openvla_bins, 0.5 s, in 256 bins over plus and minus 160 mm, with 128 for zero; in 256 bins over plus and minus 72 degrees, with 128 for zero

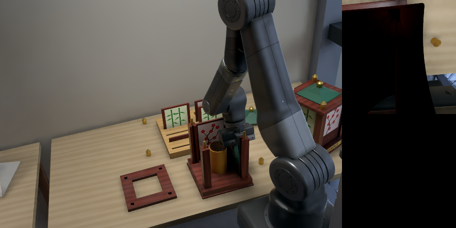R 233 158 1198, 17 93 33, 96 -23 15, 5. Camera 899, -10 -82 -56

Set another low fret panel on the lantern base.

128 128 128 128 128 128 46
